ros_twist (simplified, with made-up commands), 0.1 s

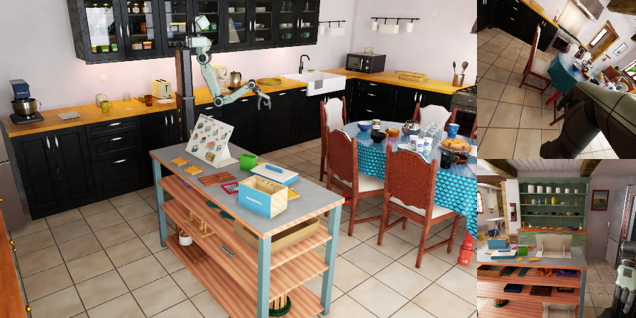R 559 -255 136, 1 0 -100, 96 -27 1, 53, tips 20 7 149, 20 105 150, 8 53 90, -14 48 80. Base. Camera -993 -3194 1007, 37 85 -39, 92 -40 -1

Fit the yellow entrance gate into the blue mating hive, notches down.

twist: {linear: {x: 0.001, y: 0.003, z: 0.001}, angular: {x: 0.00, y: 0.00, z: 0.00}}
gripper: {position: 0.053}
thumb: {thumb_x: 0.000, thumb_y: 0.000, thumb_z: 0.000}
index: {index_x: 0.000, index_y: 0.000, index_z: 0.000}
middle: {middle_x: 0.000, middle_y: 0.000, middle_z: 0.000}
ring: {ring_x: 0.000, ring_y: 0.000, ring_z: 0.000}
cmd_vel: {linear: {x: 0.171, y: -0.003}, angular: {z: -0.41}}
